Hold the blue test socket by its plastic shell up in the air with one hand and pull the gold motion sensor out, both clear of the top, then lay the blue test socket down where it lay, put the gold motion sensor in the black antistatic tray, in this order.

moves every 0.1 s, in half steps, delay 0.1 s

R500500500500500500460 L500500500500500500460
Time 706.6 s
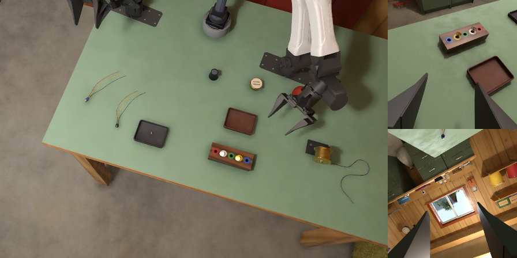C570 R431764424475523406594481471075 L586780355444560443439517578075

R500504494503500500460 L494490490500508500460
R501512486507502499460 L482472473500518500460
R500518479511504498500 L468458464497530500479
R500522476514504498500 L455454470490538501500
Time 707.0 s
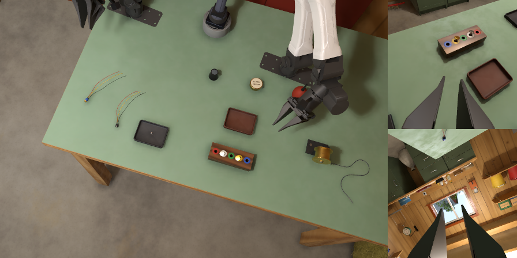C570 R431765422475526407593482470029 L584777352440561447445518582020

R499524472516504497500 L434462486481544503500
R499526469517506495500 L412472503470544502500
R498526464520506496500 L398480517461546504500
R497522460521506497500 L398486523456546504500
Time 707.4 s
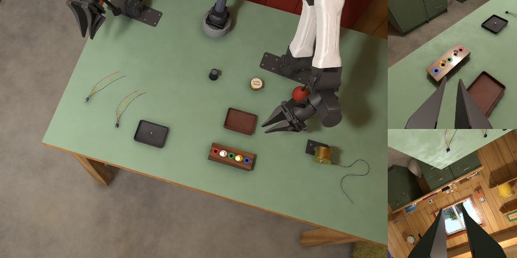C570 R432771416474538411592483465029 L569770350426552457470532590020

R496522456521508497500 L399490524456546504500
R499526456521508497500 L396490527456548504500
R500530457521508497500 L395486528457546503500
R500532457523506499500 L389484531456548504500
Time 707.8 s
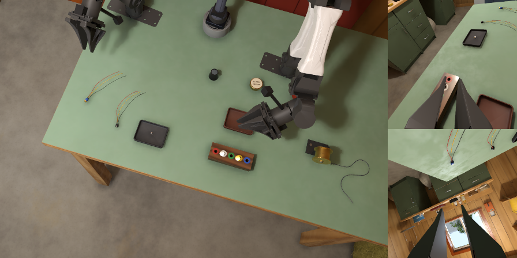C570 R432776408472552419590486459029 L549767355413538469496558581020

R499532459523506499500 L390482529453548504500
R499528459521508497500 L390480529451550505500
R499526456521508497500 L392480531451550505500
R500526455521506497500 L396486533451548505500
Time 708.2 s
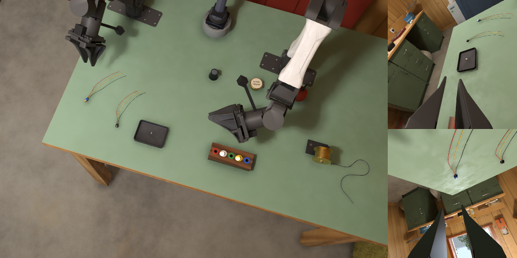C570 R432783400470565430588491454029 L527764360405528488517580557020

R501526459521506497500 L399488533453548504500
R502528463521506497500 L399490533453550504500
R501526467519506497500 L397488531453550504500
R499524472517504498500 L399492533454548503500
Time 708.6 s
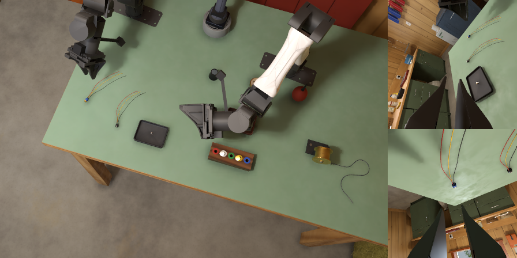C570 R432788392469575441586496450029 L506760366404524511526594521020

R500520476514504498500 L404494533459546501500
R500516479511504498500 L411498532462542502500
R500514484509504498500 L422500529466538501500
R499512487507502499500 L432504525469534501500
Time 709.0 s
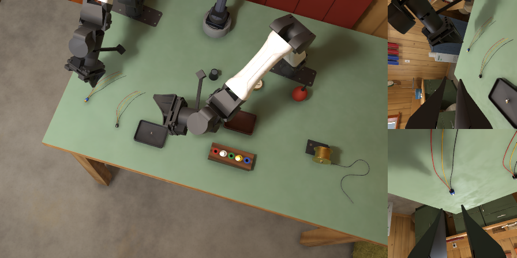C570 R432792388469580449585499447029 L487758371409527530524596486020

R501508492 L453506520479524500500
R499502496503500500500 L478506511
R499500498 L495506507
hold
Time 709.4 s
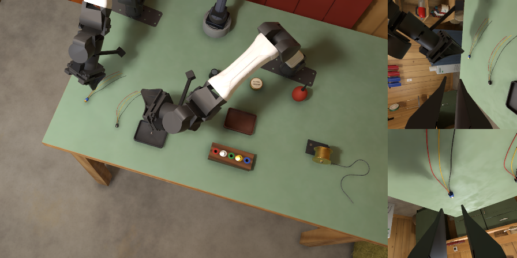C570 R432793387470582451585500447029 L479758374413531538520593470020

R499500498500502500495
R497510497500498500500
R499528493503494500500 L504512507505502493500
R496536493503492500500
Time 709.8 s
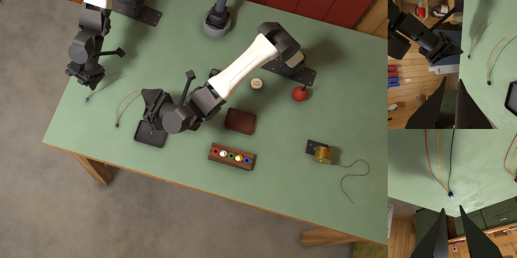C570 R432794386470582450585500448024 L479758374412530538519593470020

R495534497500492500500
R497522500500494500500
hold
R499506498
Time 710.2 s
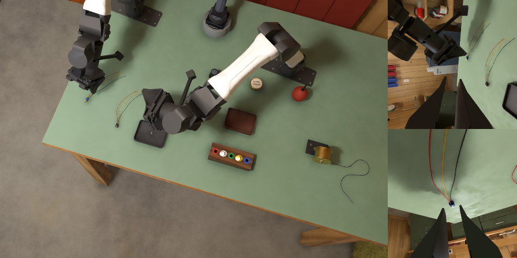C570 R431799386472582450587500451024 L479758374413531538520593470020

L500506503
R500504500
R500506500499498498500
R499514498499496498500
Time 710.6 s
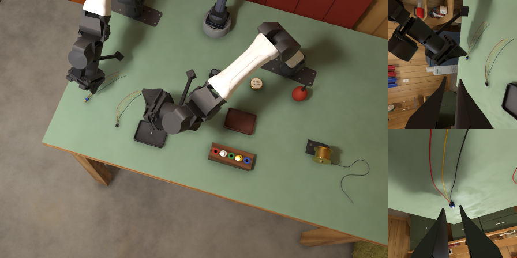C570 R431800385472582450587500451024 L479758374413531538521593471020

R499516498500496500500
R500516500
R500512500
R501510502
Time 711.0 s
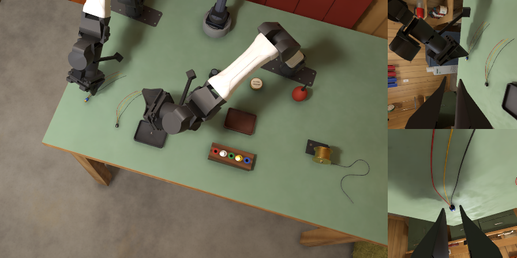C570 R431802385473582449588500453024 L479758374413531538521593471020

R501508502
hold
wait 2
R501506502502498499500
R503508503
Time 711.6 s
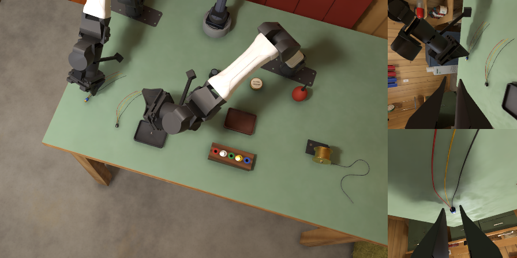C570 R431803385473582449588500453024 L479758374413531538521593471020

R503508503
R501508504
hold
R501506502
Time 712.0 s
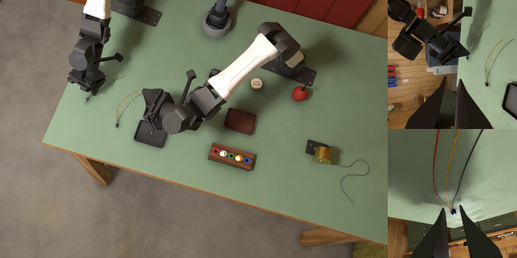C570 R431803386473582449588500453024 L479758374413531538521593471020

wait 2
R500500497
R499498496500498500500
hold
R500504497
R500508497
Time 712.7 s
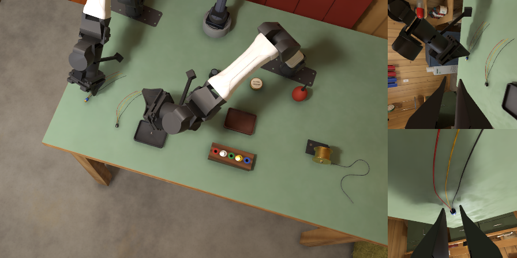C570 R431803386473582449589500454024 L479758374413531538521593471020

R499508498
hold
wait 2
R500498500
R499494498502500499500
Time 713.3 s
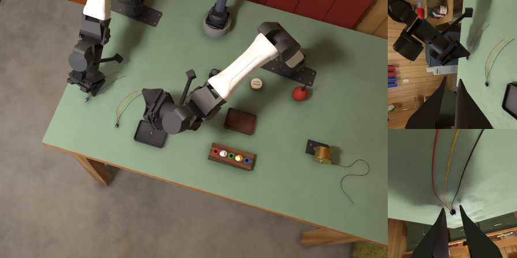C570 R431804385473582449589500454024 L479758374413531538521593471020

R499496498
R499500496
R500506494
R500506494
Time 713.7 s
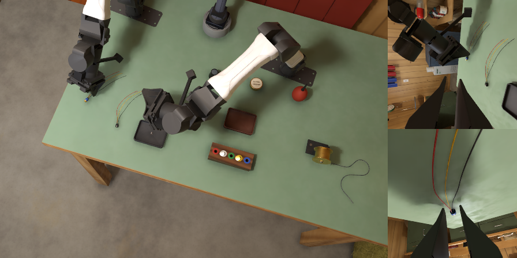C570 R431804385473582450589500454024 L479758374413531538521593471020

hold
R497502497
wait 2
R496502490
R490502482499502498500
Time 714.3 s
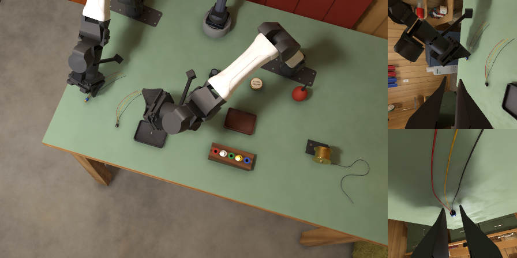C570 R431804385473582450589500453024 L479758374413531538521593471020

R487502476
R487502476498504501500
R487502479
R487502479
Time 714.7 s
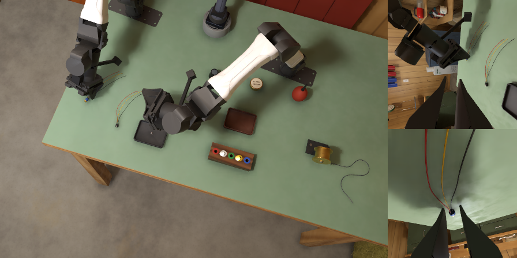C570 R430804383473583451588500453024 L479758374413531538521593471020

R490502479
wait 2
R490500485
R489498488
R488498486
R488498484
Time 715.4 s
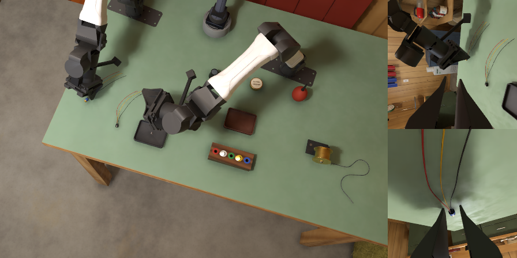C570 R429804382474584452588500452024 L479758374413531538521593471020

hold
R488500484
R488502484
R488504484
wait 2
R489496488
R489490488
R489488488
R490488485
R488490486
R489496488
R493500492
R495506497
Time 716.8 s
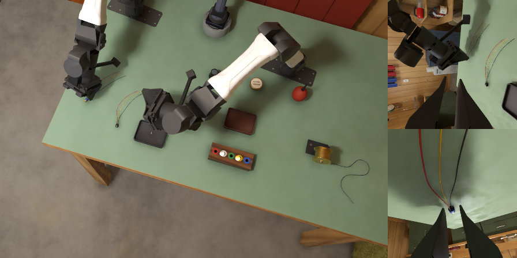C570 R428804381473583451588500452024 L479758374413531538520593471020

R496510501
R498512501
hold
hold
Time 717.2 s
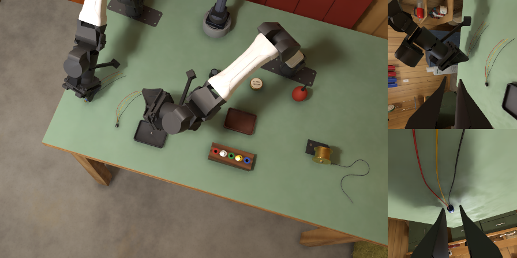C570 R428804380473582450588500452024 L479758374413531538520593471020

hold
R498506504500500500477
hold
hold
hold
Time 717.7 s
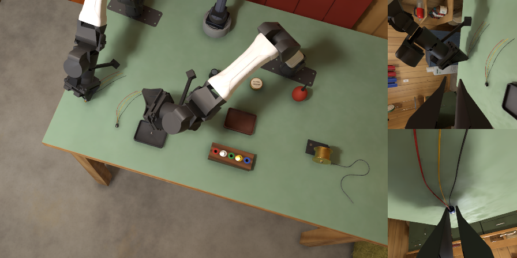C570 R427804380472581449587500452009 L479758374413531538520593471020

hold
hold
R500480503 L500508503
R501450504502498499500 L498510504
R505418503497490500500 L497512505
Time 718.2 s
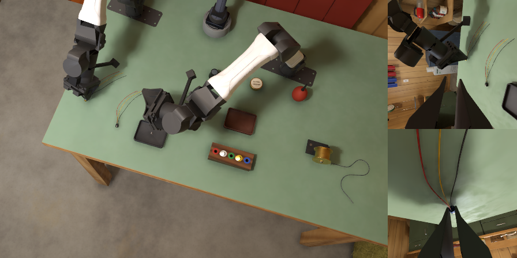C570 R427802381472582450588500452010 L479758374413531538520593471020

R513398502492482499500 L495514507
R523388499489476499500 L495514507
R531394496489472499500 L495514507
R534416499489468499500 L495514507
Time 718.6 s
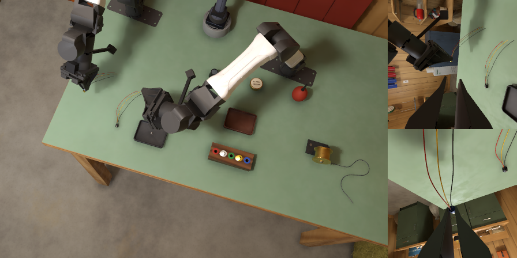C570 R431783381479580443593498463010 L479759375413531539520593471020

R542438503489464499500 L495516507
R549462505489464499500 L494516505
R552474505486464499500 L494514505
R552484508486464499500 L495512507
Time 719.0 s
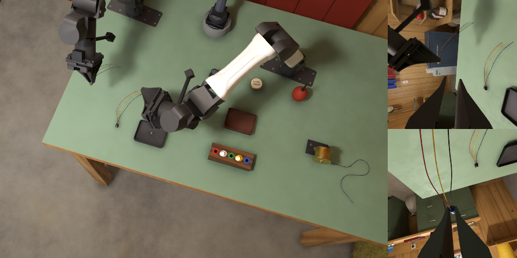C570 R439773381494575434599495486010 L478761376413531539520593471020

R553488509487464498500 L497512505
R555490508489464499500 L495512504
R555490508487464501500 L495510504
R556488509486464499500 L495510504
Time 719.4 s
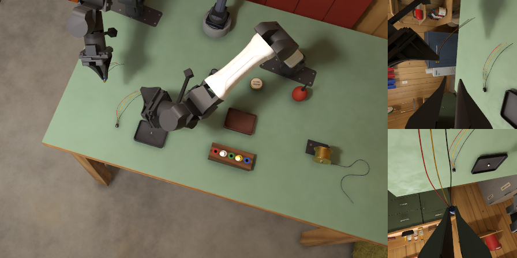C570 R449771383511569429599494510010 L477762377413531539521593471020

R556488512486464499500
R553488512486464499500 L496508501
R555490511487462501500 L497510503
R553490509487464501500 L497510503
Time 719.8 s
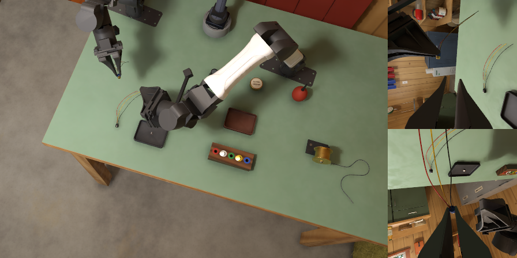C570 R460769385530563428594496535010 L477762378413531539520593471020

R555490508487466498500
R549492508489468499500 L497508500
R539494505492474499500
R524496503494484500500 L497508503
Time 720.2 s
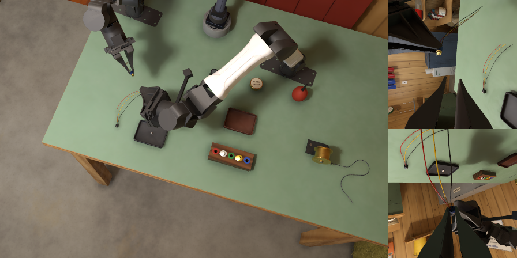C570 R470767386545557432584499555010 L477763378413531539520593471020

hold
R504498502
hold
hold
L493490522502508506500
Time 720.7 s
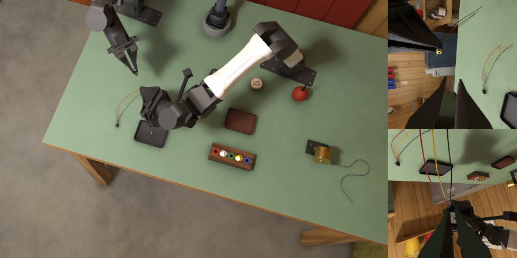C570 R471767386548556433581499558010 L477763378413531539520593471020

L486476544506514513500
L485480550508514512500
L486490542505510509500
L491494524
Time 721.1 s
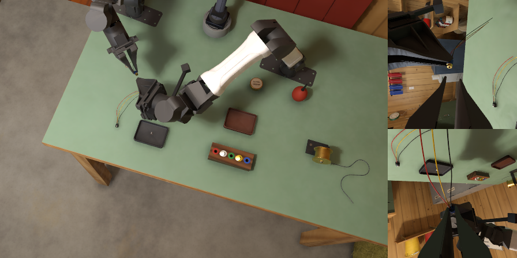C570 R471767386548556433581499558010 L474760385415524546512595473020

L496496511500504503500
hold
hold
L500498506
L498500510500500500500
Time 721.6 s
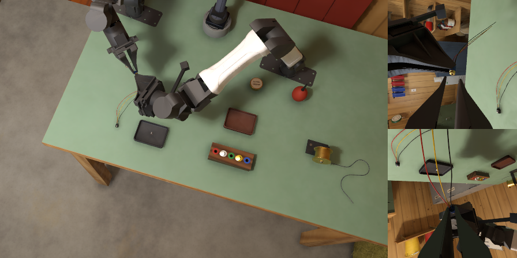C570 R471767386548556433581499558010 L474759387415523548510596473020

L498502510
L498500510
L499496508
L498496507
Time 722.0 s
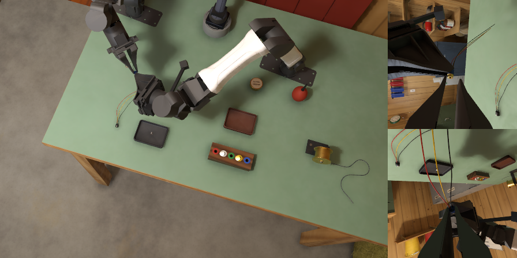C570 R471767386548556433581499558010 L473760389415523548511596473020

L500496506498498501500
hold
hold
hold
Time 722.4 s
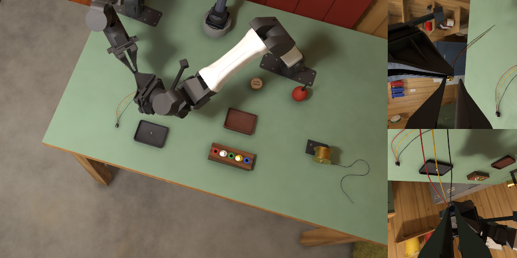C570 R471767386548556433581499558010 L473760389415523547511596473020

L500492500
L500490500
L498488504
L498488504
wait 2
L500486500498500504500
L500484503
hold
L501488502
hold
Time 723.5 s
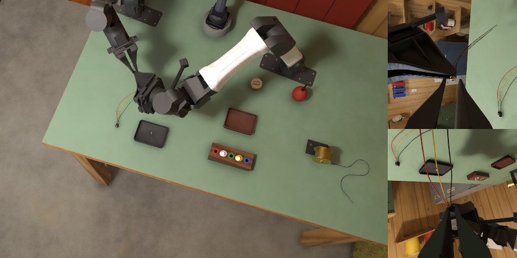C570 R471767386548556433581499558010 L473759390415522547510596472020

L501492502
hold
hold
L501490504498500501480
hold
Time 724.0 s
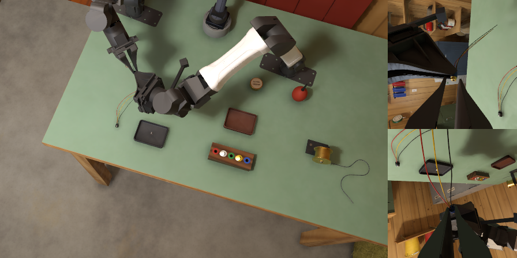C570 R471767386548556433581499558010 L473759389415522547510596472019

hold
hold
hold
hold
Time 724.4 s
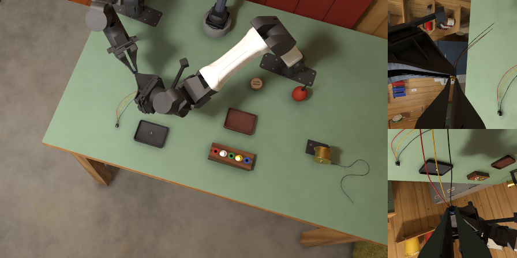C570 R471767386548556433581499558010 L473759389415523547510595472007

hold
hold
L503488500
L506486498498498501500
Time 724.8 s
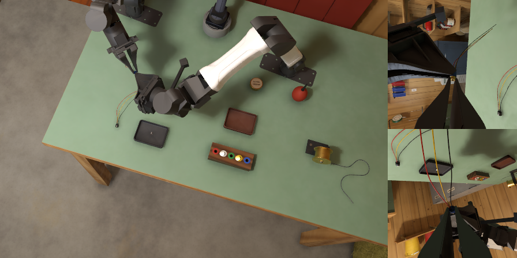C570 R471767386548556433581499558010 L473759389414523546510595472007

L506486498497498500500
L509486495497496500500
R500502503498500501500 L509486492497496500500
L509486489496496501500
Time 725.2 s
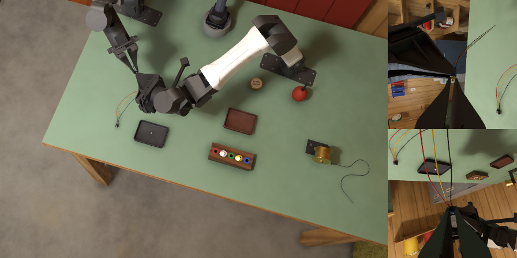C570 R472766386549556433581499559010 L474758388414524545512595471007

R501504504 L509486486497496500500
L510488484497496497500
L511486480496494498500
L511484477494492500500
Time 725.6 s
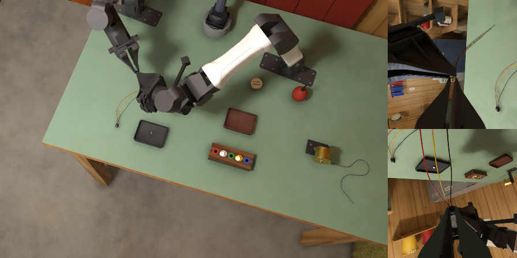C570 R472766386550555433580500560010 L475758388414526544513594470007

L513484473494490500500
L513486470494490500500
L513486470496490498500
L510488475496492498500
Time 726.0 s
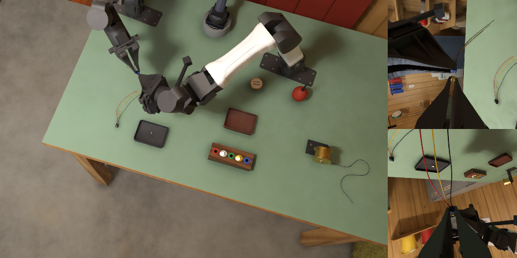C570 R473765386550554432580500560010 L476756385412528539515593467007

hold
L502494499497498500500
hold
hold
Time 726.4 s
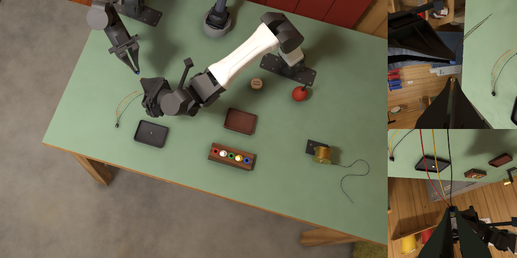C570 R473765386550554432580500560010 L477756383412530537518593467007

R473514508510518502500 L508508485485498495500
R453518510515532502500 L513522473471496491500
R447516509515538502500 L515526466463496488500
R451514508514538501500 L517528464461496486500
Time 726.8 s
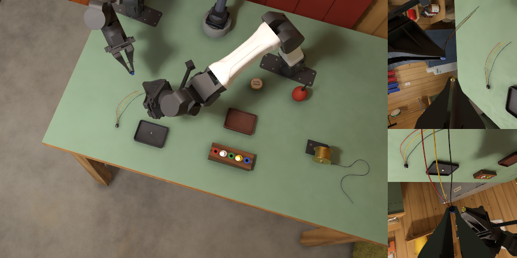C570 R467767386540559430588498548010 L479759380413538531522587456007

R451512505514536501500 L518528463464496486500
R447512504514538501500 L520532462463496485500
R446508502514538501500 L518532460463496485500
R448506501513538499500 L518530457461496486500
